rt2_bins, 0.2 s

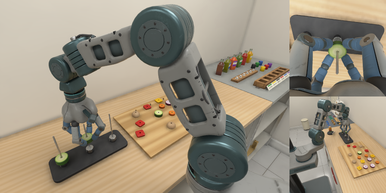R 580 243 94, 0 0 -100, 65 76 0, 35, tips 0 -28 156, 27 0 156, 0 26 156, -27 0 156. Base. Camera 115 343 516, 67 -53 -52, -62 -78 -1

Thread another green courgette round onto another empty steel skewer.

0 128 128 109 128 128 128 224 128 128 128 128 128 128 128 128 128 128 128 128 128 128 128
